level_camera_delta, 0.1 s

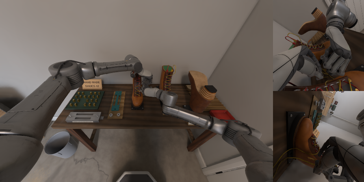R 76 474 562, -11 26 96, -99 -4 -10, 6, tips 17 35 122, 18 67 123, 7 47 80, -11 43 71. L 77 453 578, 0 98 17, -100 1 -4, 0, tips 18 -43 124, 20 -55 124, 7 -48 68, -11 -47 60. Base. Head 0 42. Camera 617, 0 67 74, 100 0 0

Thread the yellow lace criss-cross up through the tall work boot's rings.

R498505513499500501500t500500500i500500500m500500500r500500500 L500500500500500500501t501488495i502508496m500500500r500500500 B500500500
